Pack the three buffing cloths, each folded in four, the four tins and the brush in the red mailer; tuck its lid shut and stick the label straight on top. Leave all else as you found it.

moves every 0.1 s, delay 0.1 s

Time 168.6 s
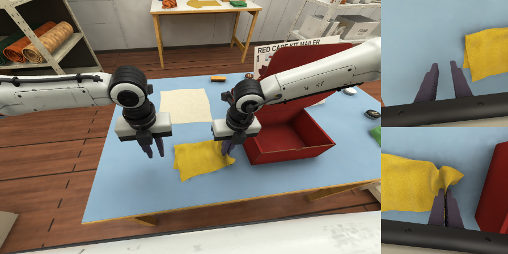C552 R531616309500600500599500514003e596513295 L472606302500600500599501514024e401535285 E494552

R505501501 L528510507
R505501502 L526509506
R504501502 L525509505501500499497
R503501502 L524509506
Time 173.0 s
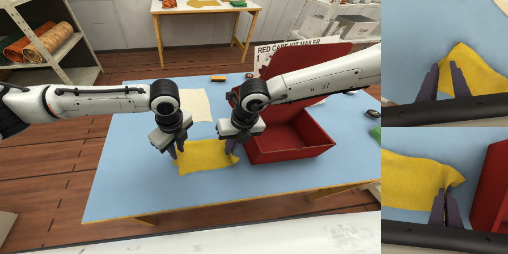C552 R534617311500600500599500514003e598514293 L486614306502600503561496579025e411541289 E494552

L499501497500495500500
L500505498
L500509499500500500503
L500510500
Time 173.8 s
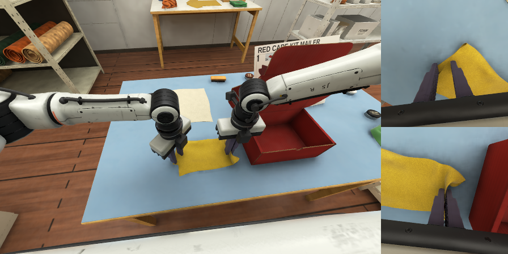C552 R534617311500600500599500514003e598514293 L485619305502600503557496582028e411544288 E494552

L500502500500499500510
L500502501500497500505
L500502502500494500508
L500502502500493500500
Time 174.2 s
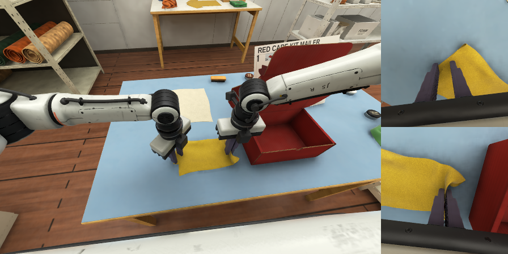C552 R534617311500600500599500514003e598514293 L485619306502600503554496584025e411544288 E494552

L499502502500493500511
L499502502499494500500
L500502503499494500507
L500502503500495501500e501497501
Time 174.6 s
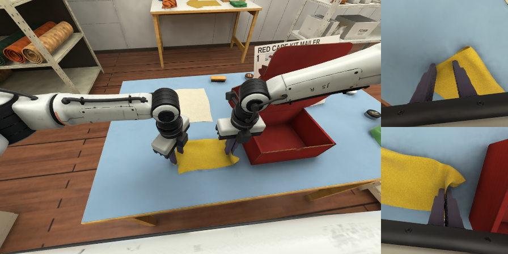C552 R534617311500600500599500514003e598514293 L485619307502600502546497589040e411545288 E494552

L499502502500495501504
L500502503500495500500
L500502502500496500503
L500502502500496500500
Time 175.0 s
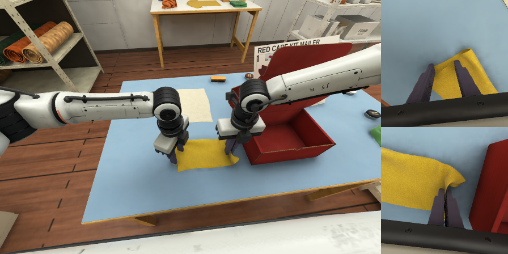C552 R534617311500600500599500514003e598514294 L485619307501600502540497592047e412544289 E494552

L499502502500496500504
L499502503500496500500
L499502503500497500503
L500502502500497500500
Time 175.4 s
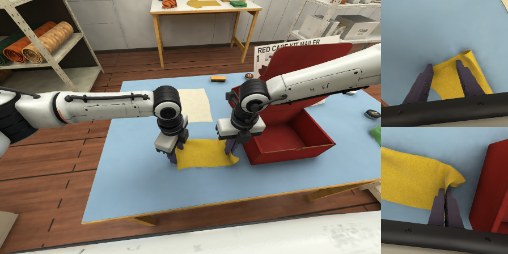C552 R534617311500600500599500514003e598514294 L485619308501600502535498594054e412544289 E494552

L500502502500497500504
L500502503500497501500
L500502503500497501504
L500502503500497500500
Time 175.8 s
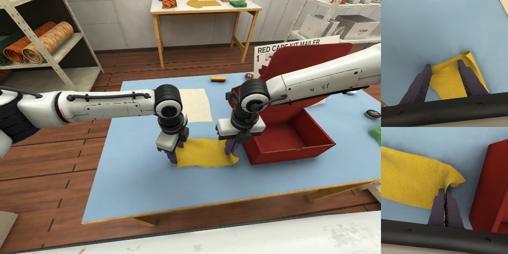C552 R534617311500600500599500514003e598514294 L485619309500600502531498595061e413544289 E494552

hold
L499502501500498500500
hold
hold
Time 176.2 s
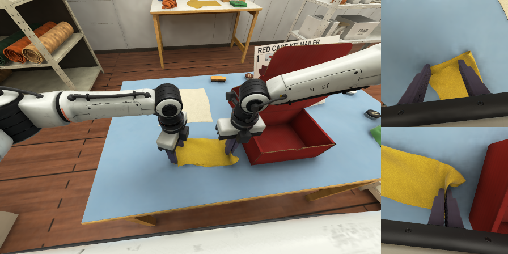C552 R534617311500600500599500514003e598514294 L485619310501600502528498596061e413545289 E494552

L500490502500508500500
L501479504499515501500
L503482505499517501500
L504492506499517500500
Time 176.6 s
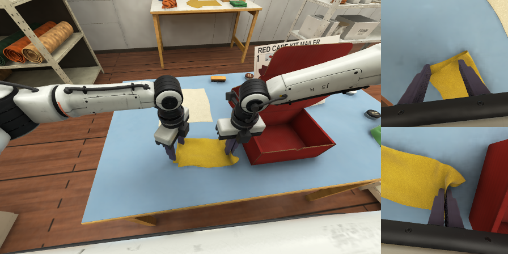C552 R534617311500600500599500514003e598514293 L486613311500600501545499589062e414541290 E494552

L504498506499518500500
L504499507500518500500
L504500508500518500500
L504500509500518500500e508495503
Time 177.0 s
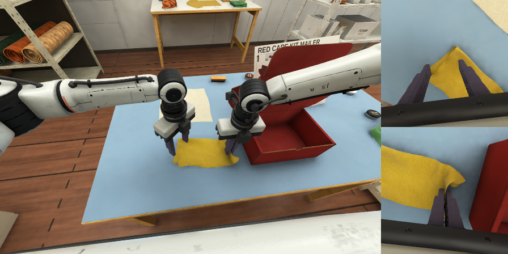C552 R534617311500600500599500514003e598514293 L487613314500600500567500574062e416541290 E494552

L505500509500518500500
L505500509501518500500
L505500509501518500500
L505500509500518500500
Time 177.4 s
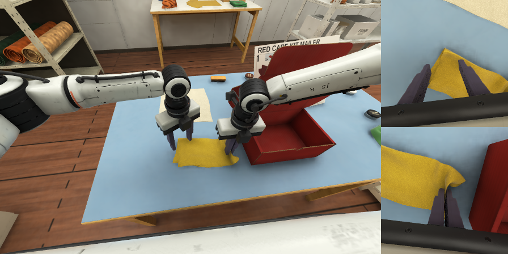C552 R534617311500600500599500514003e598514293 L490613318500600500585500552062e420539292 E494552

L505500509500517500500
L505500509500517500503
L505500508500516500500
L504500508500514500500
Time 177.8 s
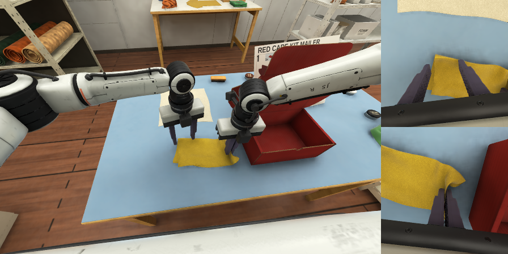C552 R534617311500600500599500514003e598514293 L492613322500600500596500529062e423539292 E494552

L504500508501513500500
L504500507501512500500
L504500506500511500500
L503500505500509500500
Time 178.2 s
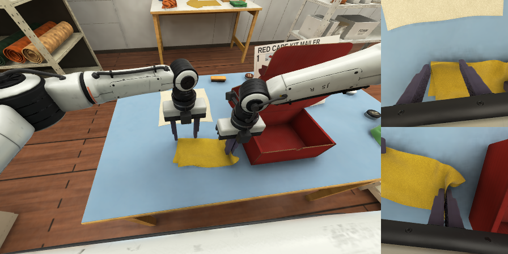C552 R534617311500600500599500514003e598514293 L493613325500600500599500510065e426540293 E494552

L502500504500507500500
L501500503500505500500
L501501502500503500500
L501502501
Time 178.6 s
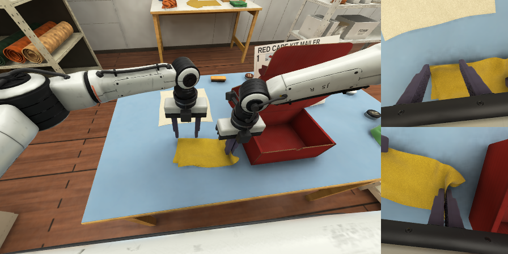C552 R534617311500600500599500514003e598514293 L494613326500600500600500502065e427540293 E494552

L500506500
L500510500
L500513500e499503499
L500513500
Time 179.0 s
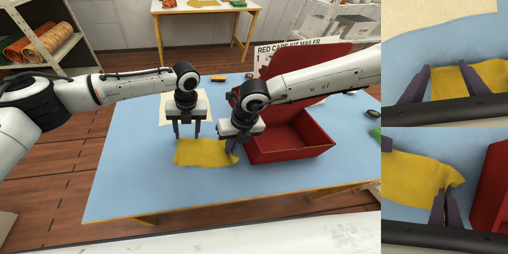C552 R534617311500600500599500514003e598514293 L494617327500600500600500502065e428541293 E494552

L500510500
L500506500
L500502500
L501499500
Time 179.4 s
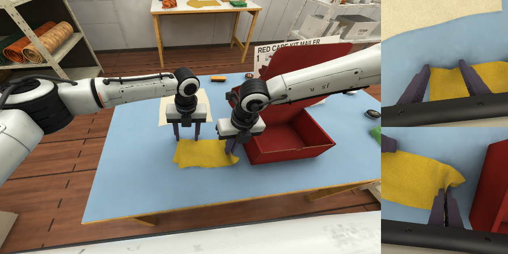C552 R534617311500600500599500514003e598514294 L494619327500600500600500502064e428542293 E494552

L503493500
L506487500
L510486500
L513489500
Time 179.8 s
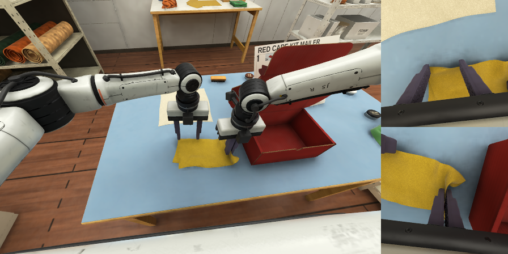C552 R534617311500600500599500514003e598514293 L497615327500600500600500502065e430540293 E494552

L517494500
L520500500
L513506500
L504510500
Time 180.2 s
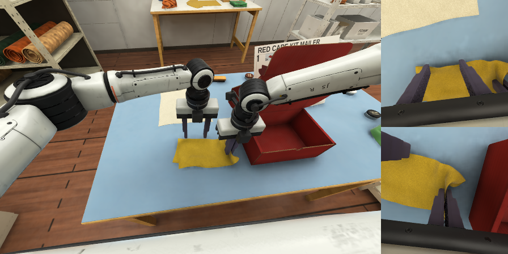C552 R534617311500600500599500514003e598514293 L504614327499600500600501502065e437541294 E494552

L500512500
L500512500
L500509500
L500504501500501499497
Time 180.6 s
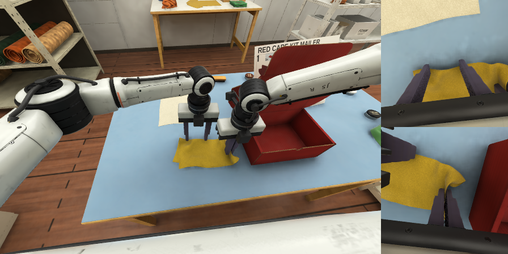C552 R534617311500600500599500514003e598514293 L504619326499600500600501502065e437543293 E494552

L499501501500500499496
L499498500500500500507
L497492499
L496485499e494489501
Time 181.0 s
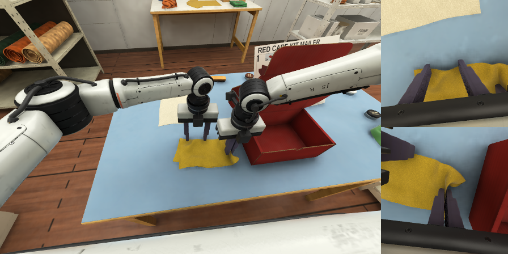C552 R534617311500600500599500514003e598514293 L503618326500600500600500501061e436543293 E494552

L493481500e491486501
L492480499500500500496
L490482499
L487485499500499500493
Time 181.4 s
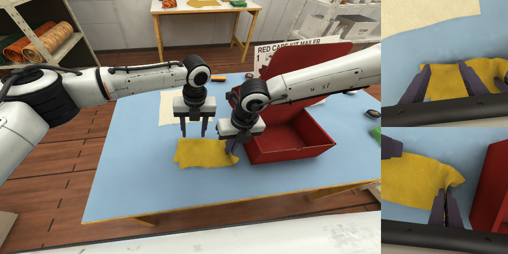C552 R534617311500600500599500514003e598514293 L500609326500600500600500501062e432537294 E494552

L481487500
L475488500500499500500
L470488501499498500497
L467488502499497500494
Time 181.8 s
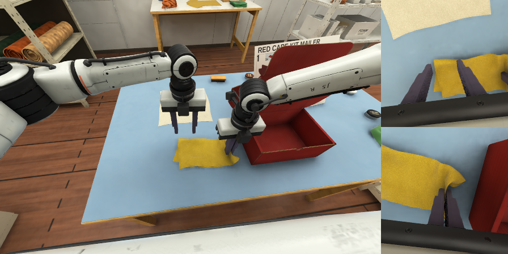C552 R534617311500600500599500514003e598514293 L489604326500600500600500504052e422535292 E494552

L464489502500497500500
L462490502500497501497e470492491
L462490503499497501500e471492489
L462490503499497500497e472495488
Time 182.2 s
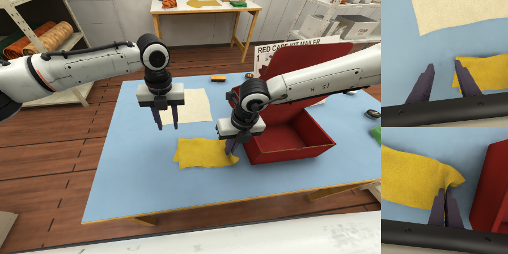C552 R534617311500600500599500514003e598514293 L473599327500600500600500508046e409532288 E494552

L464491502500497500500e473495487
L466492502500497501497
L471494502
L476495503500498500497
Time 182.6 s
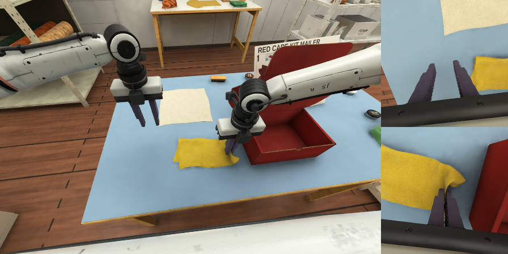C552 R534617311500600500599500514003e598514293 L458596328500600500599500512040e398531283 E494552

L483497502
L489498501
hold
hold
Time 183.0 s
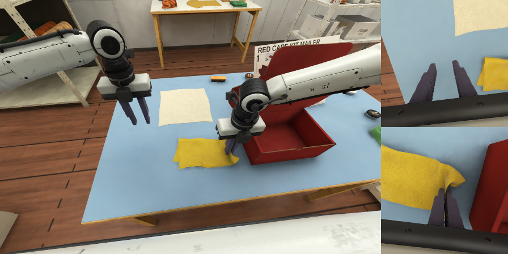C552 R534617311500600500599500514003e598514293 L453595329500600500599499513037e395530281 E494552

L500500500
hold
L501500499500499500500
R500500500500500501500 L506504496500496500500
R500501500 L512507492500493500500
R500501500499500502500 L517510488500491500500
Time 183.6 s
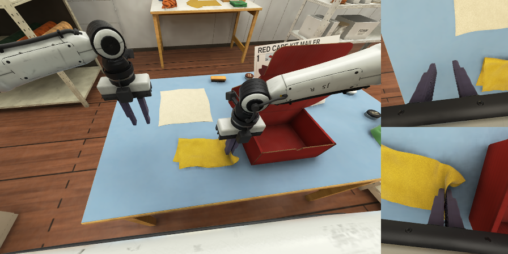C552 R534617311499600500599501514003e599514293 L455596327500600500598500518037e396531281 E494552

R500501500499500502500e509509497 L520512486500490499500
R500501500500500502500e509511497 L523514485500488499500
R501502500500500503500e508508496 L525514484500487499500
R501502500500500503500e507506496 L526514483500486499500
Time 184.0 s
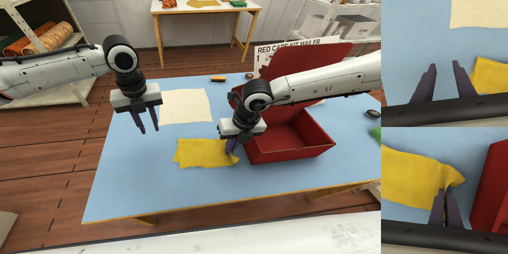C552 R534618311496600499599504514003e602518292 L464601321501600501594499534037e399534283 E494552

R500502500500500503500 L526515482500486499500
R500501500500500503500 L525515483500487499500
R500501500499500503500 L524515483500487499500
R500501500499500502500 L523514484500487499500e513504506
